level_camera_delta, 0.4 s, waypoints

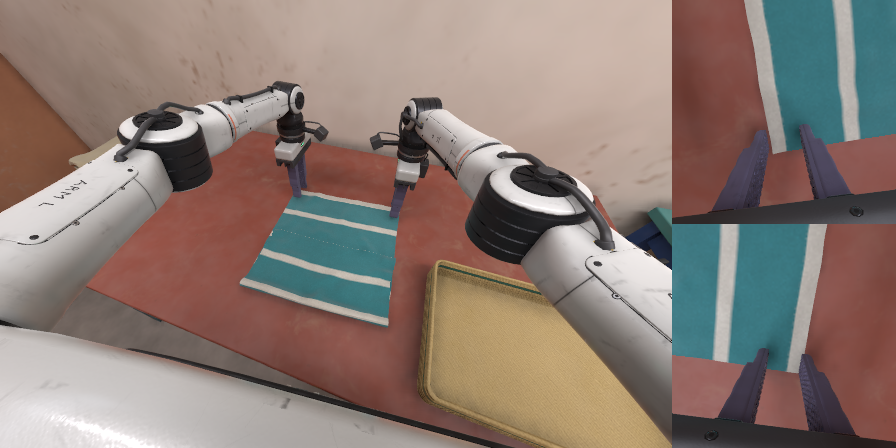R 170 463 449, -2 100 -4, 27 4 96, 36. L -111 463 531, -1 100 -4, -27 -4 -96, 36. Base. Head 12 50. Camera 1287, 0 77 64, 100 0 0

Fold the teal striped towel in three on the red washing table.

R500503500500500499500 L500504501501500500500 B500500500
